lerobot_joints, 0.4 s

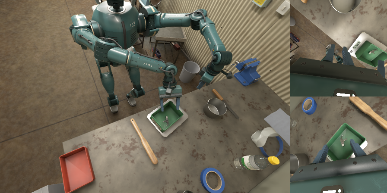R joints 110 -10 -114 57 85 -69 95, 622 72 138, 58 -8 -81, -37 -91 -17, 70. L joints 119 34 -123 62 -62 89 -130, 575 300 173, 0 0 -100, 49 -87 0, 25. Torso joints 361. Camera 810 -242 765, -41 30 -86, 43 90 11
{"right_j1.pos": 109.7, "right_j2.pos": -9.6, "right_j3.pos": -113.5, "right_j4.pos": 57.5, "right_j5.pos": 85.3, "right_j6.pos": -68.9, "right_j7.pos": 95.1, "right_grip.pos": 64, "left_j1.pos": 119.4, "left_j2.pos": 34.0, "left_j3.pos": -122.7, "left_j4.pos": 61.9, "left_j5.pos": -61.8, "left_j6.pos": 88.8, "left_j7.pos": -129.9, "left_grip.pos": 23, "t1.pos": 360.8}

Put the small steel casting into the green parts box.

{"right_j1.pos": 116.6, "right_j2.pos": -3.4, "right_j3.pos": -109.7, "right_j4.pos": 69.0, "right_j5.pos": 86.6, "right_j6.pos": -73.6, "right_j7.pos": 98.3, "right_grip.pos": 64, "left_j1.pos": 119.4, "left_j2.pos": 34.0, "left_j3.pos": -122.7, "left_j4.pos": 61.8, "left_j5.pos": -61.8, "left_j6.pos": 88.8, "left_j7.pos": -130.0, "left_grip.pos": 23, "t1.pos": 360.8}
